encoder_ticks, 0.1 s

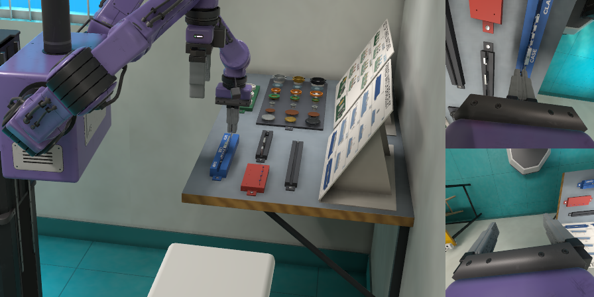R joints 138 46 83 103 76 140 -172, 387 -173 391, 0 0 -100, 0 100 0, 94. L joints 155 17 -13 118 -6 -41 90, 425 365 82, 0 0 -100, -100 7 0, 2. Torso joints 714. Base. Camera 530 -1562 868, -6 91 -40, 100 8 3
3618,2575,2997,3221,2908,3646,86,94,3815,2240,1900,3389,1985,1586,3077,2,714,0,0,2048

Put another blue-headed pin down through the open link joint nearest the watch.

3618,2574,2996,3220,2907,3646,85,94,3824,2249,1875,3405,1972,1599,3059,0,714,0,0,2048
